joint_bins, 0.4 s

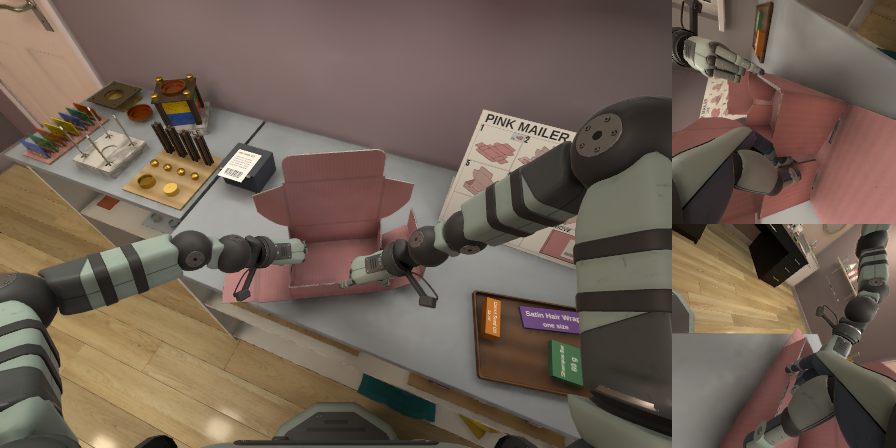R joints 115 13 15 112 -19 -1 -100, 416 -62 76, 16 1 -99, -5 100 0, 59, tips 13 -9 104, 13 88 104, 5 37 62, -9 34 55. L joints 65 48 87 104 23 16 -149, 504 103 47, 50 4 -86, -9 100 0, 0, tips 14 -33 104, 18 -44 106, 4 -43 104, -10 -43 102. Torso joints 766. Base. Head 0 54. Camera 124 0 709, 58 0 -81, 0 -100 0

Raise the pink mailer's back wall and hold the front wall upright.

127 127 128 125 128 126 129 187 128 128 128 128 128 128 128 128 128 128 128 128 128 128 128 128 128 128 128 0 128 128 128 128 128 128 128 128 128 128 128 128 128 128 128 128 128 128
